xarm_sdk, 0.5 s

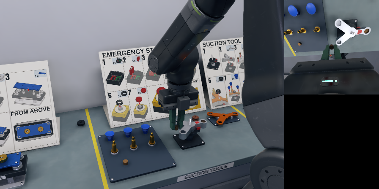R 416 -102 111, 0 1 -100, -40 -92 -1, 14. Base. Camera 8 401 548, 67 -59 -46, -67 -75 -1
arm.set_servo_cartesian([415.6, -102.5, 110.6, -179.4, 0.1, -23.6])
arm.set_gripper_position(111)
base.move(0.0, 0.0, 0.0)

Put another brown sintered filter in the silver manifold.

arm.set_servo_cartesian([407.8, -131.9, 123.3, -179.9, 0.2, -23.6])
arm.set_gripper_position(0)
base.move(-0.1, 0.0, 0.0)
